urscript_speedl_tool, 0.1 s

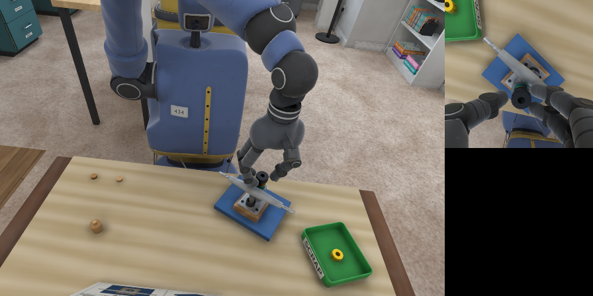R 140 488 428, -1 100 1, -99 0 -11, 30, tips 0 -27 177, 15 26 178, -15 26 178. Camera 625, 6 69 72, 100 -8 0

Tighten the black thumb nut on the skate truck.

speedl(in_tool([-0.008, 0.003, 0.001, 0.00, -0.03, -2.06]), a=5)
rq_move(205)
set_thumb([0.000, 0.000, 0.000])
set_index([0.000, 0.000, 0.000])
set_middle([0.000, 0.000, 0.000])
